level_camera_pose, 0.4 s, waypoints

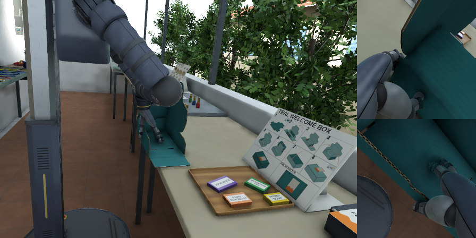R -140 399 1015, -42 88 -22, 79 47 40, 79, tips 13 59 120, 23 143 98, 6 163 88, -19 146 97, -40 123 85. L -87 380 1213, -25 42 -87, -97 -10 23, 67, tips 14 -40 119, 12 -122 113, -2 -123 121, -15 -122 115, -32 -112 97. Base. Camera 1234, 3 28 96, 99 -11 0
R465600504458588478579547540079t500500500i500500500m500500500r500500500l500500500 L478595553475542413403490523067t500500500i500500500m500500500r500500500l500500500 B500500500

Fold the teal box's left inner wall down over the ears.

R465601503453585475575553540064t500506498i504498502m504493511r502498503 L479595550488538408401487507052t502500500i499501500m501509503r501500500
